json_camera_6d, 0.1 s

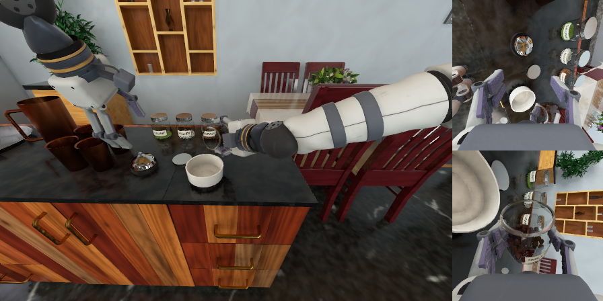R -18 -47 471, -50 -12 86, -14 -97 -22, 77. L -231 -57 365, 5 53 85, 15 -84 51, 86. Camera 340, 0 -83 -56
{"right": {"position": [-0.018, -0.047, 0.471], "rotation": [-0.855, 0.228, -0.467, -0.138, -0.966, -0.219], "gripper": 0.077}, "left": {"position": [-0.231, -0.057, 0.365], "rotation": [-0.987, -0.105, 0.121, 0.153, -0.844, 0.514], "gripper": 0.086}}

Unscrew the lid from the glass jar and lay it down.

{"right": {"position": [-0.020, -0.048, 0.472], "rotation": [-0.833, 0.326, -0.448, -0.217, -0.936, -0.277], "gripper": 0.060}, "left": {"position": [-0.234, -0.058, 0.362], "rotation": [-0.987, -0.107, 0.117, 0.153, -0.840, 0.521], "gripper": 0.086}}
